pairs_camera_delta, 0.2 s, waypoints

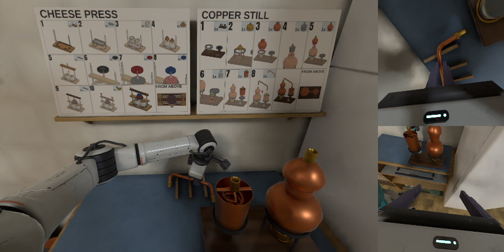R 403 272 42, -8 34 94, 100 -2 9, 128. L 34 230 718, -6 70 71, -35 65 -67, 11. Base. Head 37 26. Camera 1388, 0 -90 -44

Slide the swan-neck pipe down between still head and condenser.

R: position x=-10 y=+7 z=+38 rotation rx=+2.5 ry=-3.3 rz=+5.6 grip=-40 | L: position x=+1 y=-23 z=-21 rotation rx=+0.5 ry=+1.1 rz=+0.0 grip=-11 | base forward=+0 left=+0 turn_left=+0.0
